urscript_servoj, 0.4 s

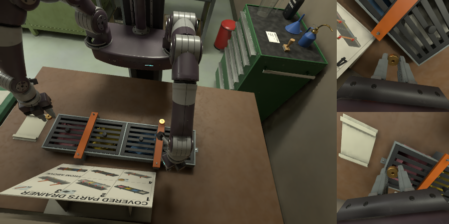R joints 22 27 33 89 -1 30 -53, 430 -338 126, 0 -1 -100, -54 84 -1, 27. L joints 4 55 14 62 0 49 30, 579 226 112, 0 0 -100, -57 82 0, 27. Torso joints 812. Base. Camera 770 166 812, -53 3 -85, -8 99 8
servoj([0.3779, 0.4727, 0.5799, 1.5529, -0.0188, 0.5292, -0.9298]) # right
rq_move(182) # right
servoj([0.0728, 0.9633, 0.2488, 1.0771, 0.0032, 0.8513, 0.5287]) # left
rq_move(182) # left
set_torso([0.812])
set_base([0.000, 0.000, 0.0000])

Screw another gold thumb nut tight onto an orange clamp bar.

servoj([0.2527, 0.5890, 0.5188, 1.4136, -0.0065, 0.6122, -0.9077]) # right
rq_move(209) # right
servoj([0.0665, 0.9316, 0.2647, 1.1124, 0.0003, 0.8326, 0.6130]) # left
rq_move(209) # left
set_base([0.000, 0.000, -0.0002])
